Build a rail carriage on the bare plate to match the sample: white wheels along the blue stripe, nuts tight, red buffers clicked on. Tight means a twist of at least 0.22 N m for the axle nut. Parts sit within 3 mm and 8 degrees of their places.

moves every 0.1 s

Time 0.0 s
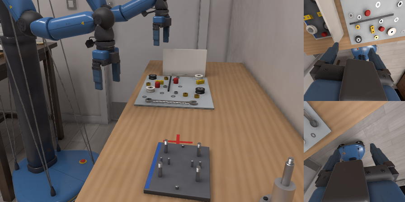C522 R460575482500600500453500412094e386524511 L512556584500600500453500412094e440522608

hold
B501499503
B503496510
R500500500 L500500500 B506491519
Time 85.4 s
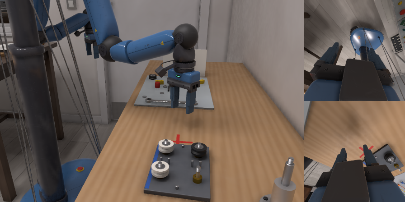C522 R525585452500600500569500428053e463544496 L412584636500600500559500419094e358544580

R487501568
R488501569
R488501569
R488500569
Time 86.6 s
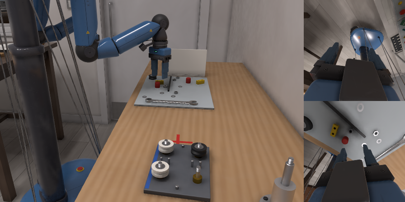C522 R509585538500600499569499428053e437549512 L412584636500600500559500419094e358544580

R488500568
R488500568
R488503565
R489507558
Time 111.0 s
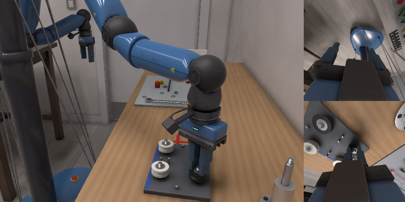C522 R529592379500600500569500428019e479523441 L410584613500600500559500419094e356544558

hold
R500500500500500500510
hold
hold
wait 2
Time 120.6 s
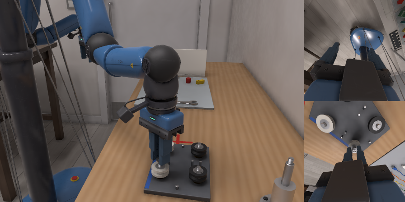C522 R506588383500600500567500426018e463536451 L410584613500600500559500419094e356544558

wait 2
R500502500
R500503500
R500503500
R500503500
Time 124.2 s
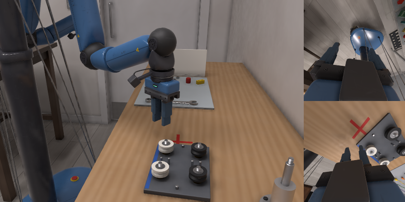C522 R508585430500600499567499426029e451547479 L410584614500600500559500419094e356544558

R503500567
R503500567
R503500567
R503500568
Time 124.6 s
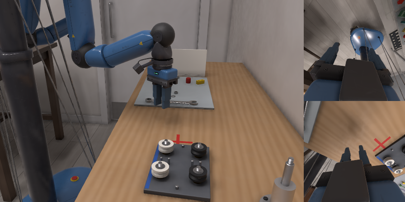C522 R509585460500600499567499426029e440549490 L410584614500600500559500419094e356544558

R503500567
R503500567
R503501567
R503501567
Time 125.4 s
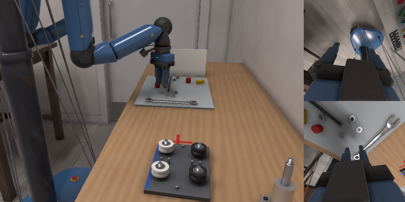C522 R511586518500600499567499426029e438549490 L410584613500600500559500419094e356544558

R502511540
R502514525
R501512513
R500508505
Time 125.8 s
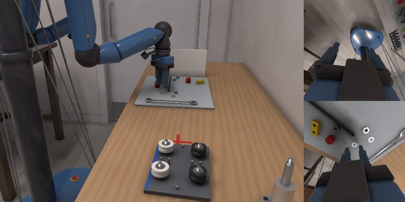C522 R511591528500600499567500426029e442549492 L410584614500600500559500419094e356544558

hold
R500501500
hold
hold
hold
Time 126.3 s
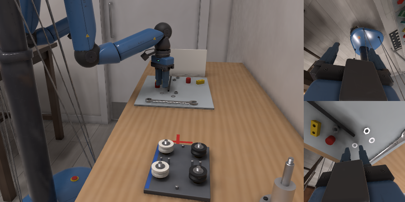C522 R512592528500600500567500426029e442549492 L410584614500600500559500419094e356544558

R500505500
R500511499
R500516499
R501518500
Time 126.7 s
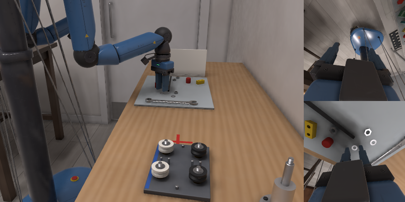C522 R512598528500600500567500426029e441549492 L410584613500600500559500419094e356544558

R500514500
R500507500
R500503500
R500501500
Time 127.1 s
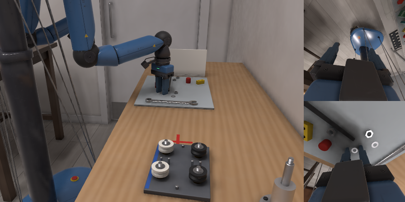C522 R512600528500600500567500426029e441549492 L410584613500600500559500419094e356544558

hold
R500501500500500500497
hold
hold
R500501500500500500497
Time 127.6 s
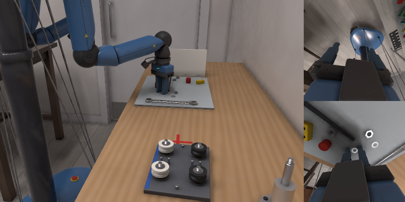C522 R512600528500600500567500426026e441549492 L410584613500600500559500419094e356544558

hold
R500501500500500500497
hold
R500501500500500500497
hold
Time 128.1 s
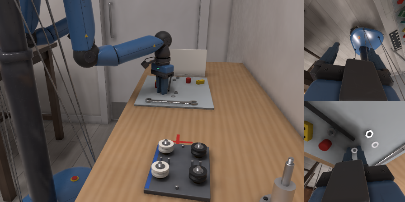C522 R512600528500600500567500426020e441549492 L410584613500600500559500419094e356544558

R500501500500500500497
hold
hold
R500501500500500500507
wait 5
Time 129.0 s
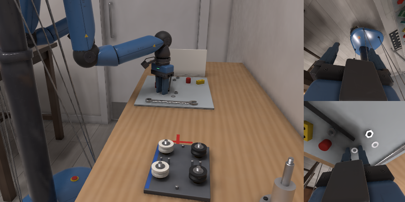C522 R512600528500600500567500426026e441549492 L410584613500600500559500419094e356544558

R500500500500505500500
R500500500500516500500
R500500500500517500500
R500500500500509500500
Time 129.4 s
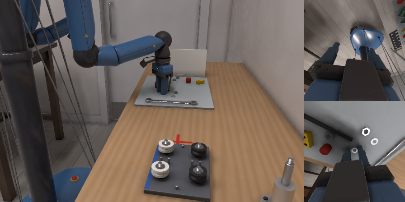C522 R512600528500600500554500416026e441549492 L410584613500600500559500419094e356544558

R501501500500502500497
hold
hold
hold
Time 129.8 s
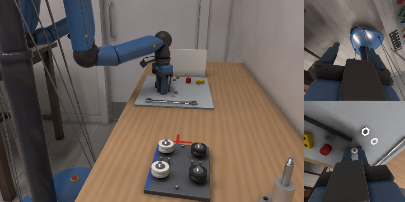C522 R512600528500600500552500415023e441549492 L410584613500600500559500419094e356544558

R500501500500500500497
hold
R500501500500500500497
hold
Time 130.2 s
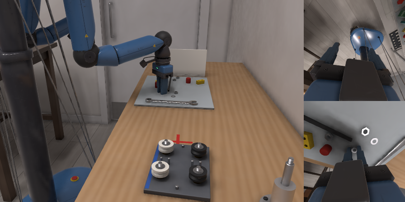C522 R512600528500600500552500414018e441549492 L410584613500600500559500419094e356544558

R500501500500500500497
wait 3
R500486500
R500472498
R502468489
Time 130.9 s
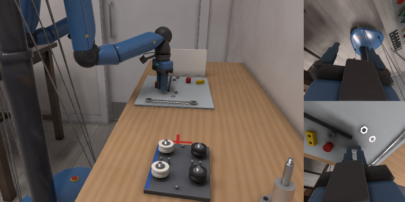C522 R512594527500600500552500414018e441549492 L410584613500600500559500419094e356544558

R504472478
R506481465
R507491455
R508497450
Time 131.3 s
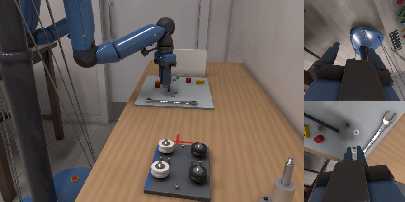C522 R514586513500600500552500415018e440549491 L410584614500600500559500419094e356544558

R509499449
R509500449
R509500450
R509500450
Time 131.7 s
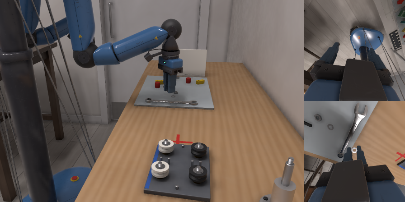C522 R518585490500600501552501415018e441549490 L410584613500600500559500419094e356544558

R508501449
R508501449
R509500448
R509500449
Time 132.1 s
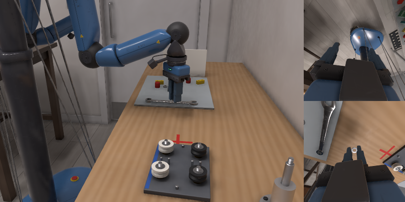C522 R522586468500600501552501415018e448548488 L410584613500600500559500419094e356544558

R509500449
R509500449
R509500449
R509500449
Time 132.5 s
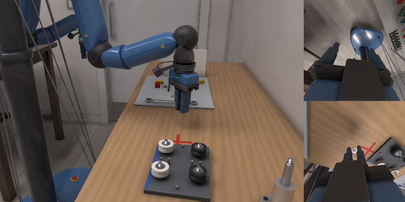C522 R525586448500600501552501415018e457546481 L410584613500600500559500419094e356544558

R509500449
R509499449
R509499449
R508500454
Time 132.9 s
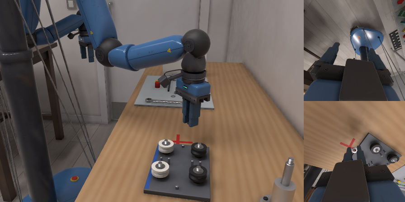C522 R530586423500600501552501415018e467542469 L410584613500600500559500419094e356544558

R507501460
R506501468
R504501476
R503502484
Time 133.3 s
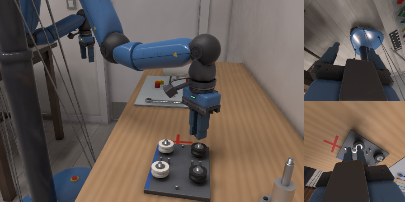C522 R532586408500600501552501415018e473536460 L410584613500600500559500419094e356544558

R502503490
R501503495
R500503498
R500501499
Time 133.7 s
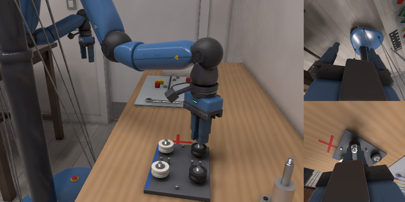C522 R533588405500600500552500415018e474535458 L410584613500600500559500419094e356544558

hold
hold
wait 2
R500502500
R500504500
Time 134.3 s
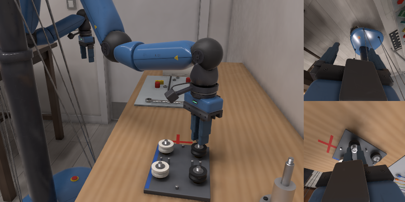C522 R533588405500600500552500415018e474535458 L410584613500600500559500419094e356544558

R500503500
R500502500
R500503500
R500503500
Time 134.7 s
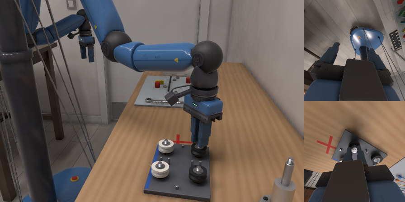C522 R533590405500600500552500415018e474535458 L410584613500600500559500419094e356544558

R500503500
R500504500
R500504500
R500504500
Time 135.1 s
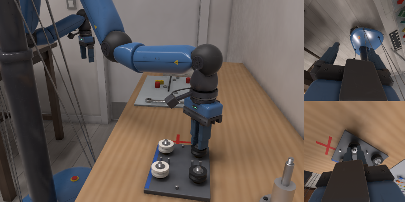C522 R533592405500600500552500415018e474535458 L410584613500600500559500419094e356544558

hold
hold
R500500500500500500511
hold
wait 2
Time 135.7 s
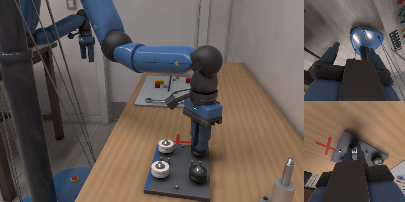C522 R533592405500600500552500415024e474535458 L410584613500600500559500419094e356544558

hold
hold
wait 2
R500492500
R499485503
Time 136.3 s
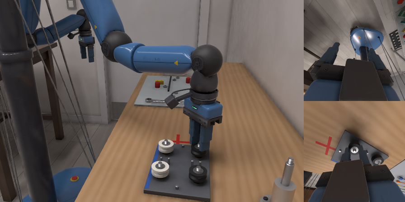C522 R533591405500600500552500415029e474535458 L410584613500600500559500419094e356544558

R498484516
R497487533
R496492550
R496497561
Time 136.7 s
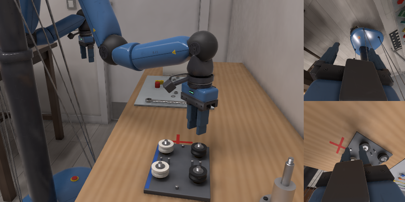C522 R532585418500600500552500415029e469540467 L410584613500600500559500419094e356544558

R495500565
R494500566
R495500567
R495501567
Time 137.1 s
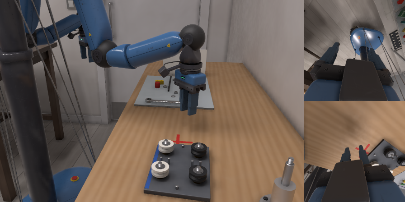C522 R529585448500600499552499415029e459546481 L410584614500600500559500419094e356544558

R495501566
R494500566
R494500567
R495501567
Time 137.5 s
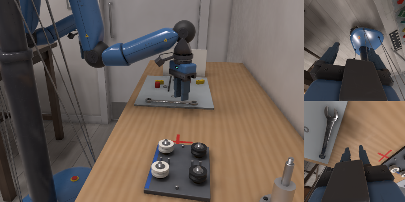C522 R527585477500600499552499415029e451548489 L410584613500600500559500419094e356544558

R495501567
R495501566
R496504561
R496508553
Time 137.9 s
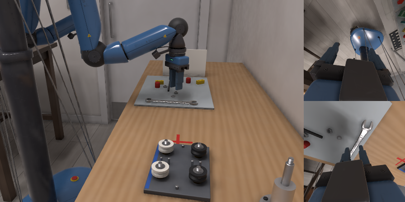C522 R524586505500600499552499415029e448548492 L410584613500600500559500419094e356544558

R497512538
R499514523
R500512512
R500507504
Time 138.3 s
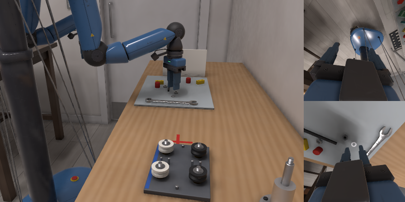C522 R523591517500600499552500415029e449548494 L410584614500600500559500419094e356544558

R500503501
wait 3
R500500500
hold
hold
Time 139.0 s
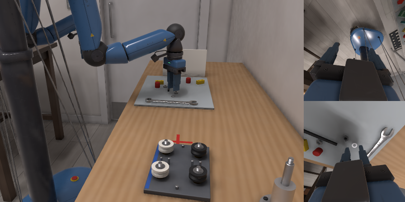C522 R523592518500600500552500415029e449548494 L410584613500600500559500419094e356544558

R500505500
R500511500
R500516500
R500518500
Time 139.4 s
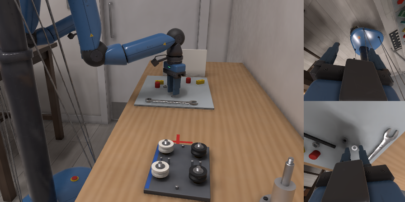C522 R524598518500600500552500415029e448548493 L410584613500600500559500419094e356544558

R500514500
R500508500
hold
R499501500500500500497
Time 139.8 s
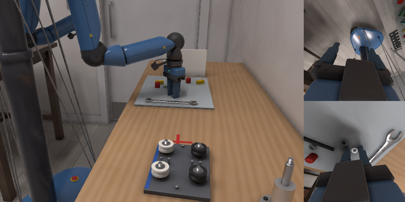C522 R524600518500600500552500415029e448548493 L410584613500600500559500419094e356544558

hold
hold
hold
R500501499500500500497
hold
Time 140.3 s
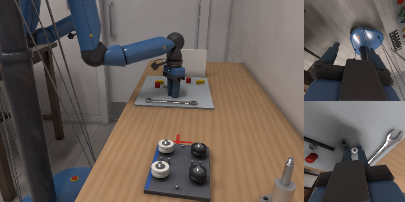C522 R523600518500600500552500415024e448548493 L410584613500600500559500419094e356544558

R500501500500500500497
hold
R500501500500500500497
hold
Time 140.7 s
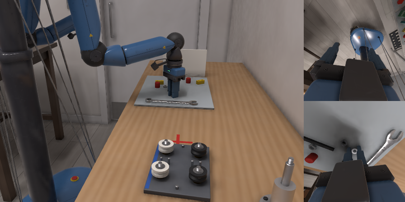C522 R523600518500600500552500415018e448548493 L410584613500600500559500419094e356544558

R500501500500500500497
hold
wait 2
R500497500
R500492500
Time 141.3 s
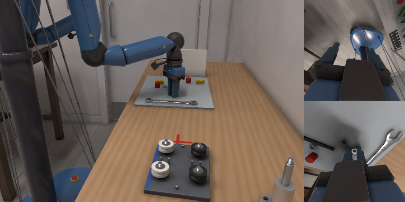C522 R523600518500600500552500415018e448548493 L410584613500600500559500419094e356544558

R500484500
R500478498
R499473488
R497472476
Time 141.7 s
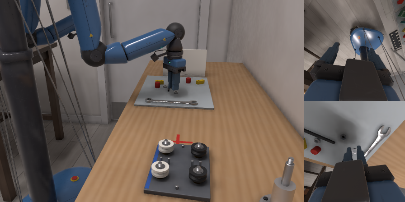C522 R523589514500600500552500415018e448548493 L410584614500600500559500419094e356544558

R495481462
R494492451
R493498447
R494500446
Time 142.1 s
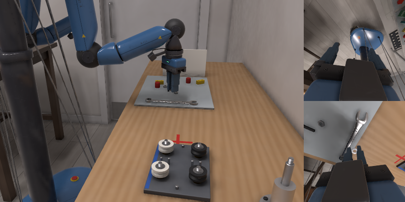C522 R521585495500600501552500415018e444549491 L410584613500600500559500419094e356544558

R494501446
R494500446
R493500446
R493500446
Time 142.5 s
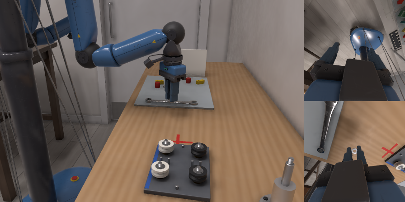C522 R518586472500600501552501415018e443549489 L410584614500600500559500419094e356544558

R494500445
R494501445
R494501446
R494500446
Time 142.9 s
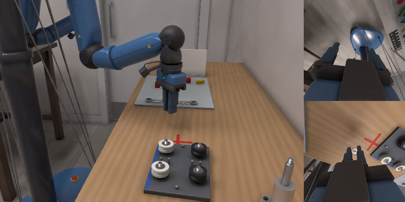C522 R515586444500600501552501415018e448548485 L410584613500600500559500419094e356544558

R494500446
R494500446
R494500449
R495501454
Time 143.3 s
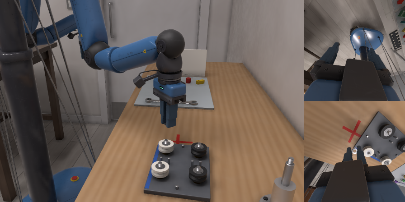C522 R513586422500600501552501415018e455546475 L410584613500600500559500419094e356544558

R496502462
R497502471
R498502481
R499503488
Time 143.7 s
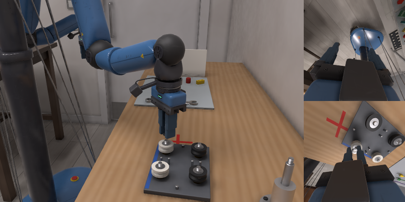C522 R511587410500600500552500415018e458544468 L410584613500600500559500419094e356544558

R499504494
R500503497
hold
hold
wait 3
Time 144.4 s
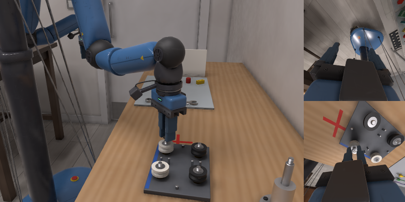C522 R511588409500600500552500415018e459543467 L410584613500600500559500419094e356544558

R499502500
R498503500
R499503500
R500503500
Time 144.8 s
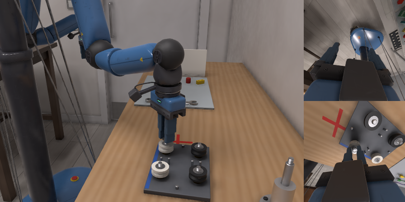C522 R511589409500600500552500415018e458544468 L410584613500600500559500419094e356544558

R500503500
R500503500
R500504500
R500504500
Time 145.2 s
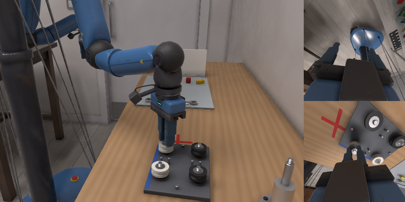C522 R511591409500600500552500415018e458544468 L410584614500600500559500419094e356544558

R500504500
R500504500
hold
hold
R500500500500500500511
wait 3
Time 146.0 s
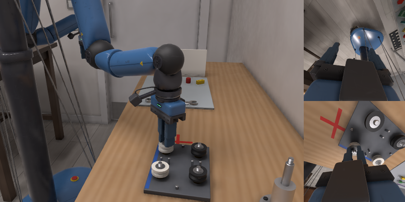C522 R511592409500600500552500415018e458544468 L410584613500600500559500419094e356544558

hold
hold
hold
hold
